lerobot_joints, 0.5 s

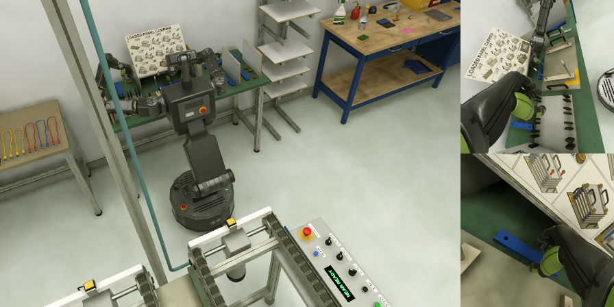R joints 97 15 -118 79 57 -54 85, 620 -48 887, 6 0 -100, 100 -3 6, 38, tips 15 20 124, 21 73 125, 4 73 125, -13 74 122, -28 76 109. L joints 94 67 -61 102 114 -87 -21, 427 268 1145, 1 0 -100, -45 89 0, 26, tips 15 -26 125, 21 -67 125, 4 -68 125, -12 -68 122, -27 -70 110. Torso joints 406. Base. Camera -1588 517 2442, 61 -30 -73, -45 -89 -1
{"right_j1.pos": 96.9, "right_j2.pos": 15.1, "right_j3.pos": -117.6, "right_j4.pos": 79.4, "right_j5.pos": 57.3, "right_j6.pos": -54.0, "right_j7.pos": 85.2, "right_grip.pos": 40, "right_thumb_x.pos": 14.6, "right_thumb_y.pos": 20.3, "right_thumb_z.pos": 124.2, "right_index_x.pos": 21.1, "right_index_y.pos": 73.5, "right_index_z.pos": 125.3, "right_middle_x.pos": 4.0, "right_middle_y.pos": 73.1, "right_middle_z.pos": 125.2, "right_ring_x.pos": -12.7, "right_ring_y.pos": 73.8, "right_ring_z.pos": 121.9, "right_little_x.pos": -27.8, "right_little_y.pos": 75.8, "right_little_z.pos": 108.9, "left_j1.pos": 94.1, "left_j2.pos": 66.5, "left_j3.pos": -60.9, "left_j4.pos": 101.6, "left_j5.pos": 113.7, "left_j6.pos": -87.1, "left_j7.pos": -21.4, "left_grip.pos": 27, "left_thumb_x.pos": 14.7, "left_thumb_y.pos": -26.5, "left_thumb_z.pos": 124.7, "left_index_x.pos": 20.9, "left_index_y.pos": -67.4, "left_index_z.pos": 125.4, "left_middle_x.pos": 4.1, "left_middle_y.pos": -67.6, "left_middle_z.pos": 124.9, "left_ring_x.pos": -12.4, "left_ring_y.pos": -67.5, "left_ring_z.pos": 121.7, "left_little_x.pos": -27.5, "left_little_y.pos": -69.8, "left_little_z.pos": 109.5, "t1.pos": 405.9, "forward.pos": 0.0, "left.pos": 0.0, "turn_left.pos": 0.0}

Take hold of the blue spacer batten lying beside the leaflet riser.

{"right_j1.pos": 94.4, "right_j2.pos": 12.8, "right_j3.pos": -118.1, "right_j4.pos": 72.4, "right_j5.pos": 62.9, "right_j6.pos": -51.3, "right_j7.pos": 79.2, "right_grip.pos": 40, "right_thumb_x.pos": 14.8, "right_thumb_y.pos": 20.2, "right_thumb_z.pos": 124.2, "right_index_x.pos": 21.1, "right_index_y.pos": 73.5, "right_index_z.pos": 125.3, "right_middle_x.pos": 4.1, "right_middle_y.pos": 73.4, "right_middle_z.pos": 125.1, "right_ring_x.pos": -12.7, "right_ring_y.pos": 73.9, "right_ring_z.pos": 121.9, "right_little_x.pos": -27.8, "right_little_y.pos": 76.0, "right_little_z.pos": 108.9, "left_j1.pos": 94.2, "left_j2.pos": 66.5, "left_j3.pos": -60.9, "left_j4.pos": 101.5, "left_j5.pos": 113.8, "left_j6.pos": -87.1, "left_j7.pos": -21.4, "left_grip.pos": 27, "left_thumb_x.pos": 14.8, "left_thumb_y.pos": -26.3, "left_thumb_z.pos": 124.8, "left_index_x.pos": 21.0, "left_index_y.pos": -67.4, "left_index_z.pos": 125.6, "left_middle_x.pos": 4.1, "left_middle_y.pos": -67.8, "left_middle_z.pos": 124.9, "left_ring_x.pos": -12.4, "left_ring_y.pos": -68.4, "left_ring_z.pos": 121.8, "left_little_x.pos": -27.4, "left_little_y.pos": -70.1, "left_little_z.pos": 109.5, "t1.pos": 405.7, "forward.pos": 0.0, "left.pos": 0.0, "turn_left.pos": 0.0}
